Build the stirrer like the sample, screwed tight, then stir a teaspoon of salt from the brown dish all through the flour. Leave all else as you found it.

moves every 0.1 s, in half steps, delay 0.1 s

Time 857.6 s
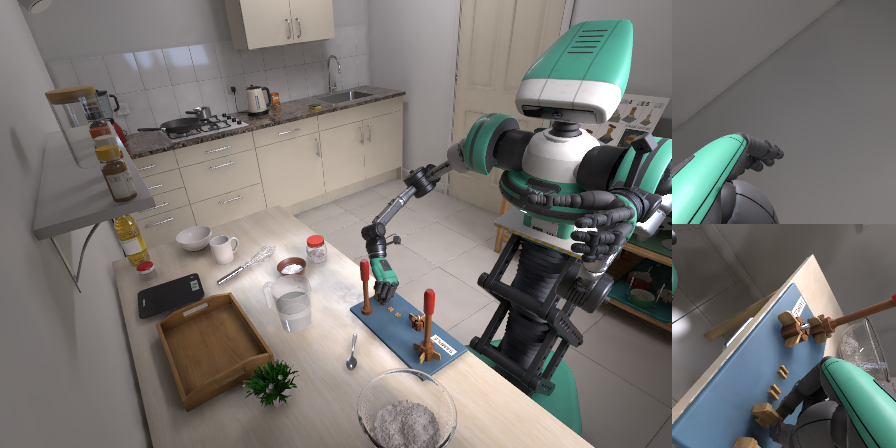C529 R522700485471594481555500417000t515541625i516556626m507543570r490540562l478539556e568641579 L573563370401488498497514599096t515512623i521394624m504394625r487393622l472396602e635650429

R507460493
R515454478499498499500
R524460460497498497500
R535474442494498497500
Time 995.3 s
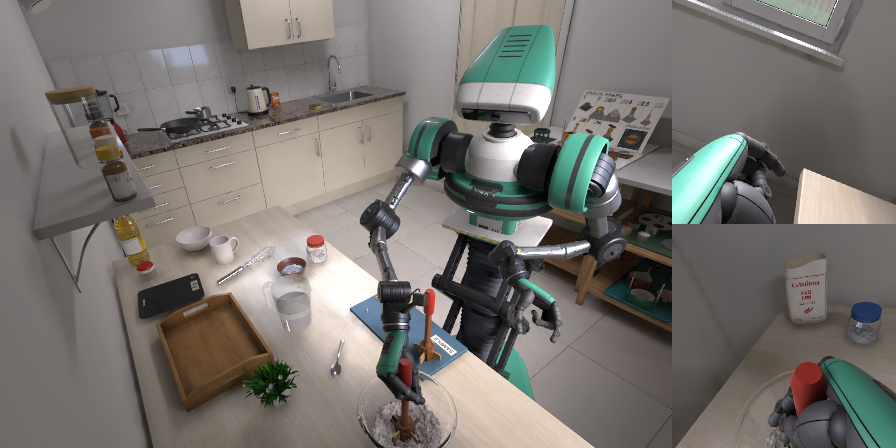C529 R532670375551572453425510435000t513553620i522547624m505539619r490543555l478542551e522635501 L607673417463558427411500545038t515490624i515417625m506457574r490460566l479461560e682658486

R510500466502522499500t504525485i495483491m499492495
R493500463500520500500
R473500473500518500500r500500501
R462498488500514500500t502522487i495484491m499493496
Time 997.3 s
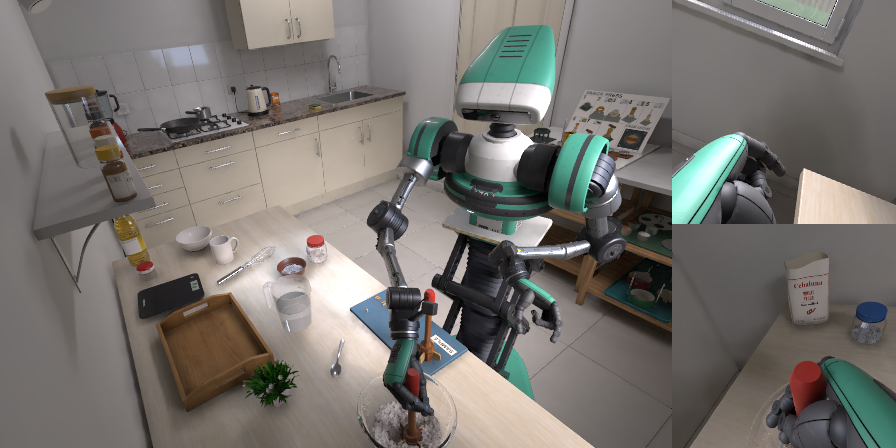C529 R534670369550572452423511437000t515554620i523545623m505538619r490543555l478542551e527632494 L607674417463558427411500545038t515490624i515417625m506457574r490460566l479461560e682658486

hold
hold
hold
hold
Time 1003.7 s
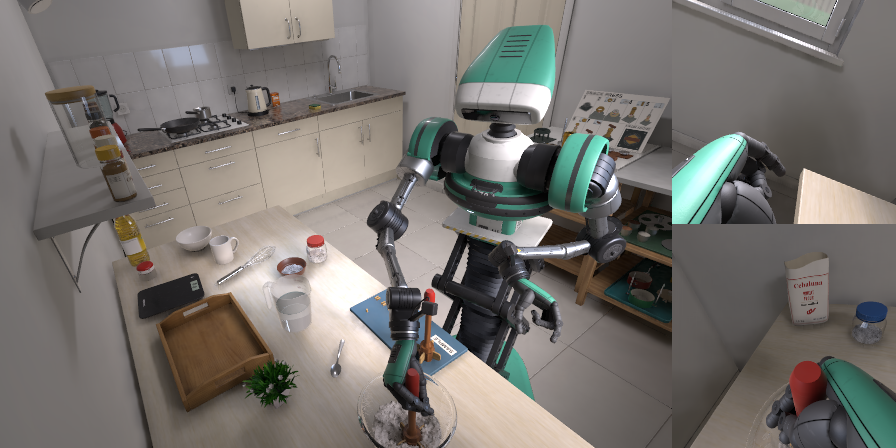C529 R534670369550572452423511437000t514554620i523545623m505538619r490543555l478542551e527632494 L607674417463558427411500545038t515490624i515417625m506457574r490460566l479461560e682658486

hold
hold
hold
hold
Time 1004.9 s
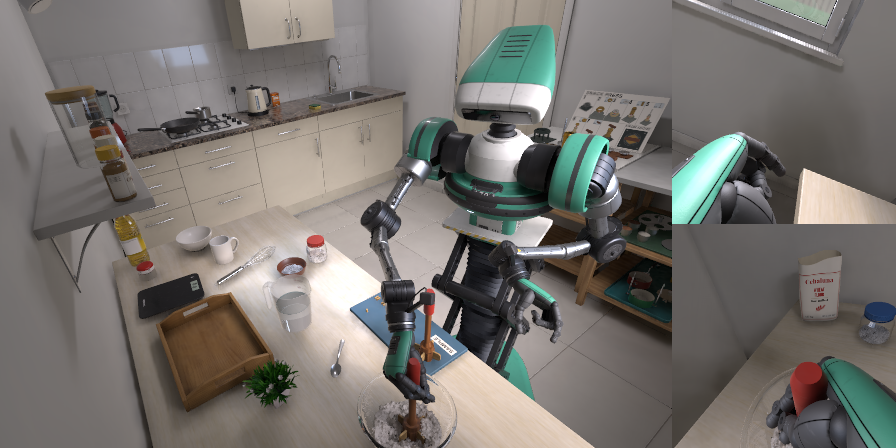C529 R535670376555573459432511428000t514554620i523545623m505538619r489544556l478542551e522635501 L607674417463558427411500545038t515490624i515417625m506457574r490460566l479461560e682658486

R458496486502490499500t501523486i494484491m499492494
R470498465
R493496453
R516496454501502502500
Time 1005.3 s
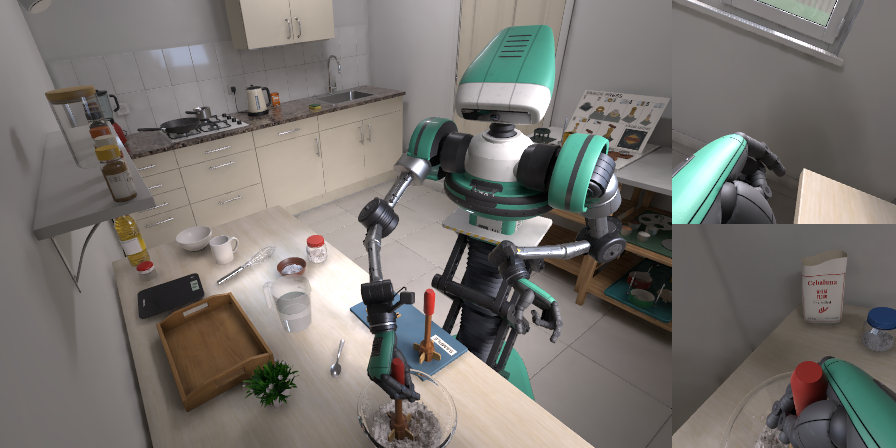C529 R528669375558573464438512423000t514554620i523545623m505538619r489543555l478542551e522631498 L607673417463558427411500545038t515490624i515417625m506457574r490460566l479461560e682658486

R538496470500508503500
R547496490498512501500e503506500
R545500517498516501500e483522527
R532498536500518500500e473528542
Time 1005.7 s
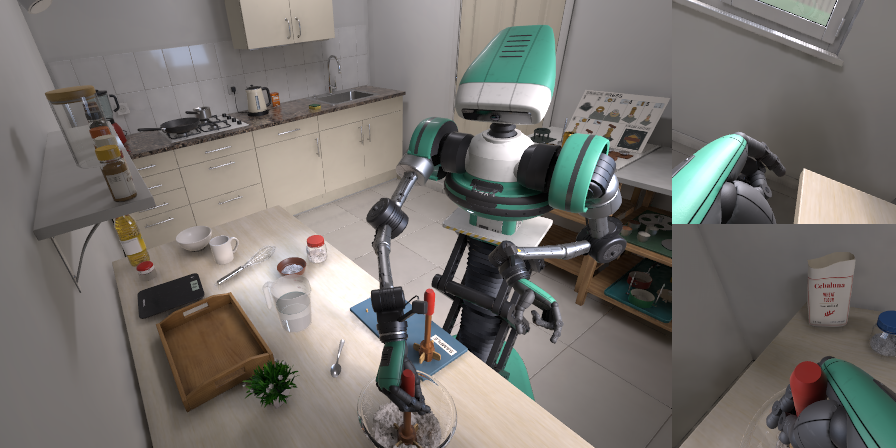C529 R533669369556573462434511425000t514554620i523545623m505538619r489543555l478542551e526628492 L607674417463558427411500545038t515490624i515417625m506457574r490460566l479461560e682658486

R508496549500520500500e468532551
R483494547499522498500e471526548
R458496531499522498500e479514533
R445496506502522499500e493498508
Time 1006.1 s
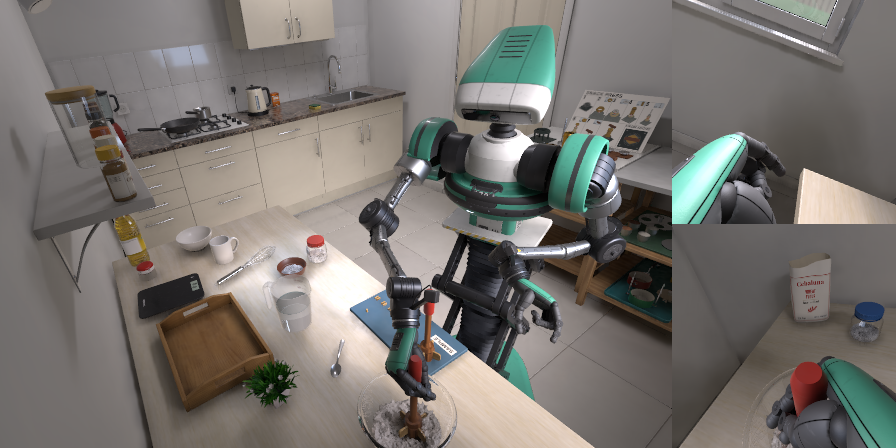C529 R535668377550573454425511435000t514554620i523545623m505538619r489543555l478542551e521634501 L607674417463558427411500545038t515490624i515417625m506457574r490460566l479461560e682658486

R448496476502522499500e509486476
R463494453500520500500
R490496443501516502500
R518496447501514502500
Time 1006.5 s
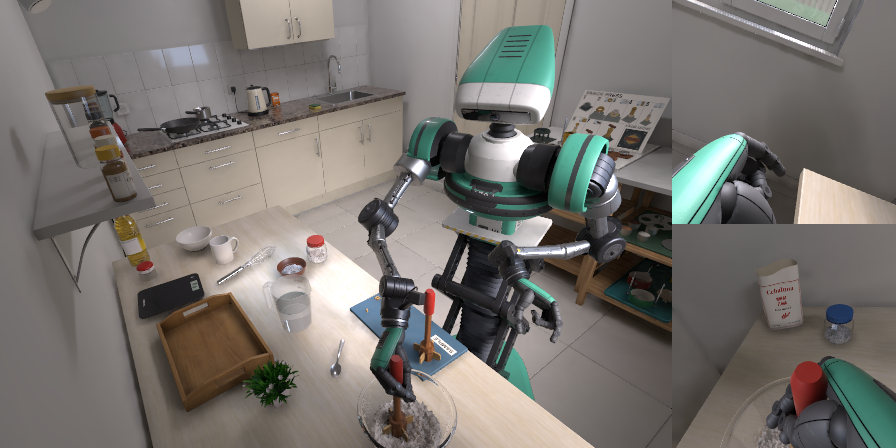C529 R525668373543573447416512447000t514554620i523545623m505538619r489543555l478542551e522632499 L607674417463558427411500545038t515490624i515417625m506457574r490460566l479461560e682658486

R542498469498510501500
R550504498498508501500
R540508525500502500500
R523506538500498500500
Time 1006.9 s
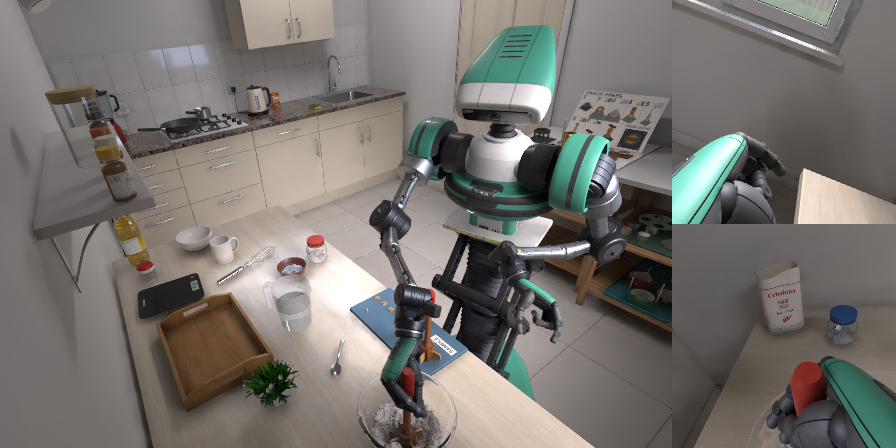C529 R531668367539573444412511453000t514554620i523545623m505538619r489543555l478542551e529631492 L607674417463558427411500545038t515490624i515417625m506457574r490460566l479461560e682658486

R497506537500492500500
R484506526500488500500
R480508510502484499500e477490512
R483506497502482499500
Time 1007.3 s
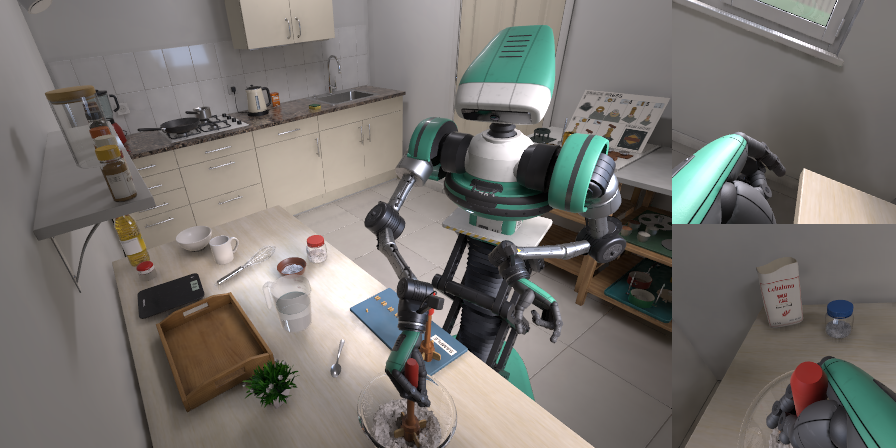C529 R533669373541573446414511450000t514554620i523545623m505538619r489543555l478542551e525635498 L607673417463558427411500545038t515490624i515417625m506457574r490460566l479461560e682658486

R484502492500478500500
R487500492500478500500
R493500490500478500500
R502498486500478500500
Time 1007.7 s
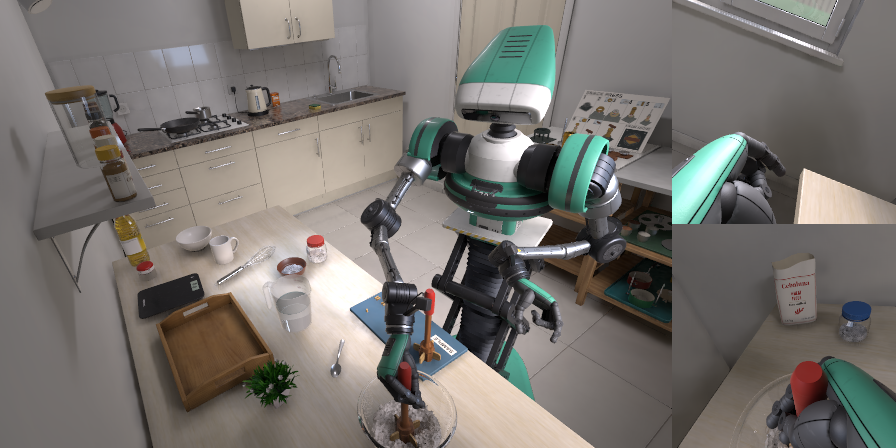C529 R530670373549573452422512438000t514554620i523545623m505538619r489543555l478542551e522632497 L607674417463558427411500545038t515490624i515417625m506457574r490460566l479461560e682658486

R516500488498478501500
R527500493498480501500m499493495
R531500509500482500500
R527500523500486500500
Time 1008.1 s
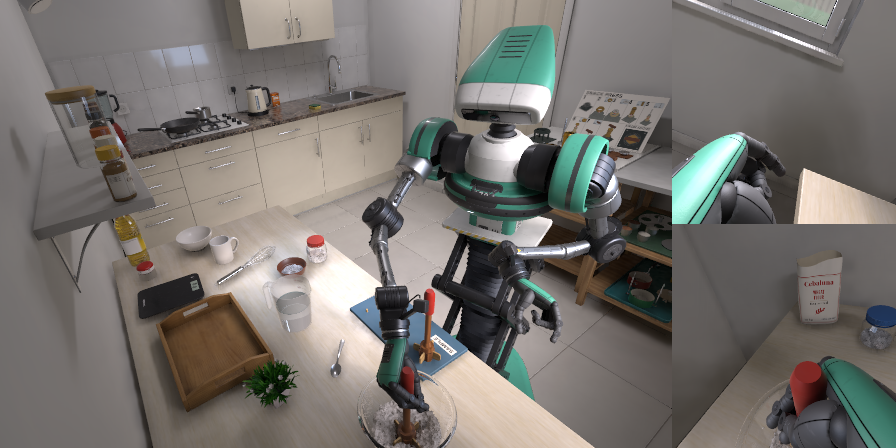C529 R533670371555573460432511428000t514554620i523545623m505538619r489543555l478542551e524630495 L607674417463558427411500545038t515490624i515417625m506457574r490460566l479461560e682658486

R509502536500490500500t499516491i496488493m499496497
R490502537500494500500t499513493i496489494m500497498
R472500526t499517491i496487493m499495497
R461498508500502497500t500521488i495485491m499493496
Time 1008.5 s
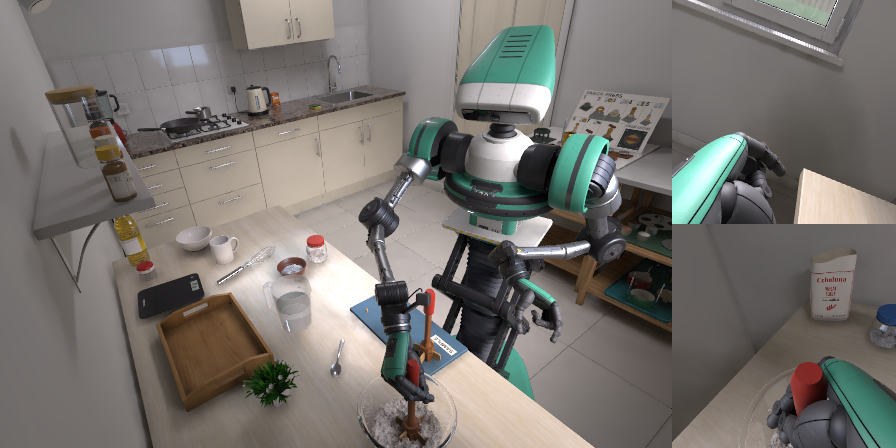C529 R535670377557574464438511423000t514553620i522545623m505538619r489544555l478542551e520632500 L607674417463558427411500545038t515490624i515417625m506457574r490460566l479461560e682658486

R462498486502508499500t501522487i495484491m499492495
R472498468500512500500t499516491i496487493m499495497
R494498458500516500500t498511494i497491495m500498498
R512498459500518500500t499515492i496488494m499496498
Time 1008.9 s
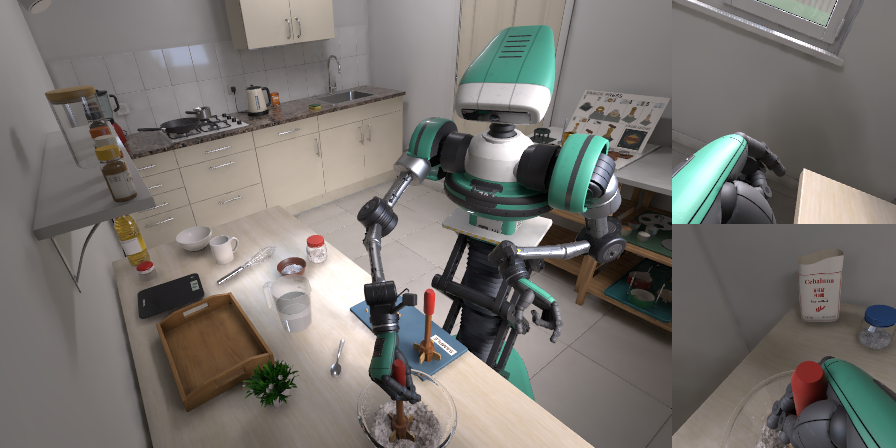C529 R528670375557573462435512425000t514554620i523545623m505538619r489543555l478542551e521631498 L607673417463558427411500545038t515490624i515417625m506457574r490460566l479461560e682658486

R530498470501520502500t500519489i495486492m499494496
R537498486500522503500t501523486i495483490m499492495e511502492
R528500497i495484491
Rt500520488i495487493m499494496
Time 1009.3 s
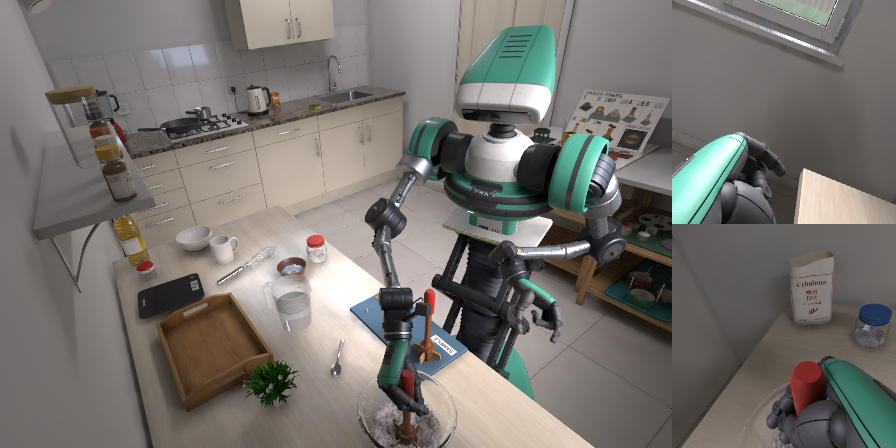C529 R532670369551574455425512435000t514554620i523544623m505538619r489543555l478542551e525629493 L607674417463558427411500545038t515490624i515417625m506457574r490460566l479461560e682658486

R503500500t498512493i497491495m500497498
R502500499499500498500t498511494i497491495m500498499
Ri497490495
Ri497488494
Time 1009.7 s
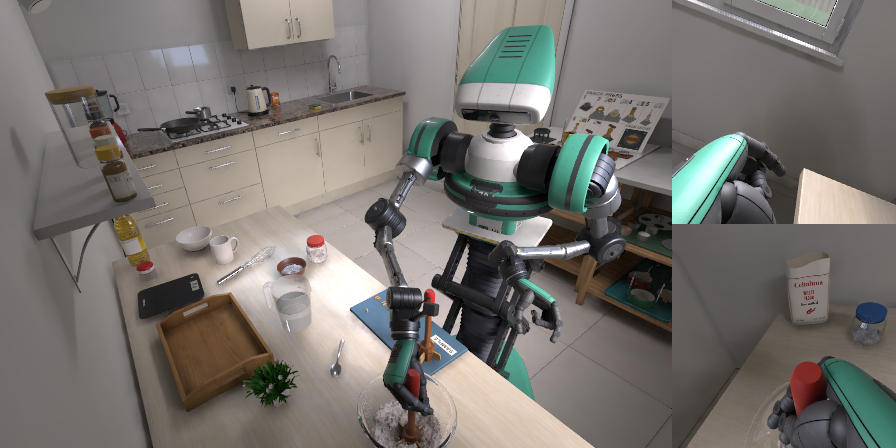C529 R534670369549573453424511437000t513553620i521545623m505538619r489544555l478542551e525630493 L607674417463558427411500545038t515490624i515417625m506457574r490460566l479461560e682658486

R501498502500502500500t499512494i497487493
R508500514500508500500m500497498
R516500528500516500500t498513493i497491495
R506500538499520498500t498512494i497493496m500498498
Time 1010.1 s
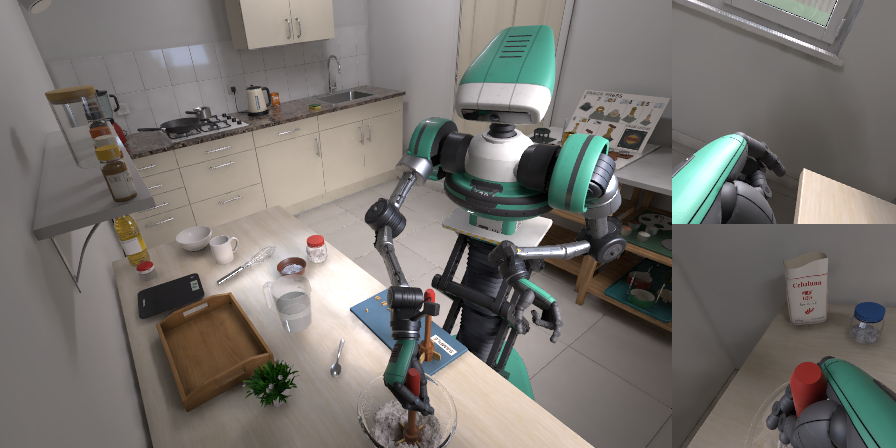C529 R534670369548573452422511438000t514553620i523544622m505538619r489544555l478542551e525631494 L607674417463558427411500545038t515490624i515417625m506457574r490460566l479461560e682658486

R488496538499520498500t499515492i497490495m499496498
R466496528500518500500t501519490i496484491m499495497
R455494510500514500500t502522487i496482490m499493495
R455494486502510499500t500520488i496485492m499494496
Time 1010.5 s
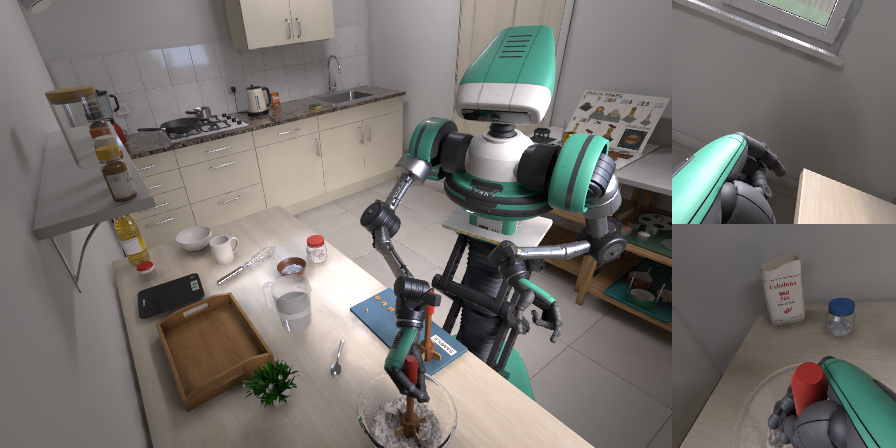C529 R532669376542573446414511449000t514554620i522545623m505538619r489544555l478542551e522635501 L607674417463558427411500545038t515490624i515417625m506457574r490460566l479461560e682658486

R464494464502506499500t498513493i497491495m500497498
R489494451t498515492i497490495m500496498
R513492451501498502500t499519489i496487492m499495496
R540494466500494503500t501522487i495484491m499493495e525480467
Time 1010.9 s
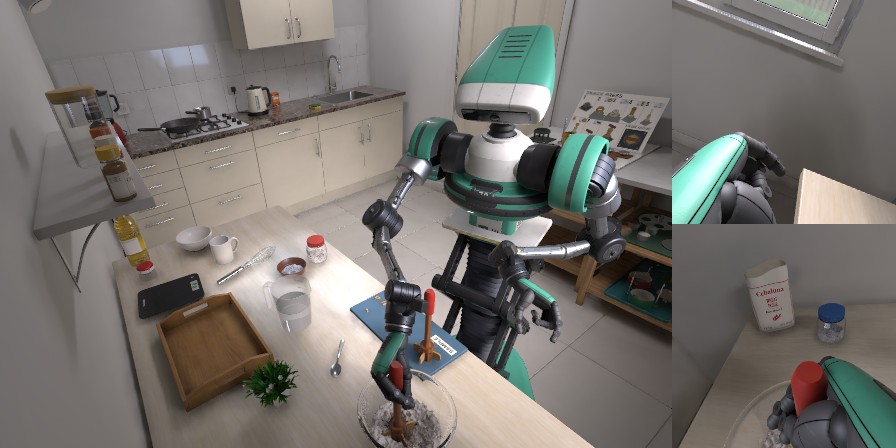C529 R525669370540573444412512454000t514554620i522545623m505538619r489543555l478542551e525632495 L607674417463558427411500545038t515490624i515417625m506457574r490460566l479461560e682658486

R553494488498490501500
R554496520498486501500t500522486i496486492
R540496545500482500500i495487493
R511498559500478500500
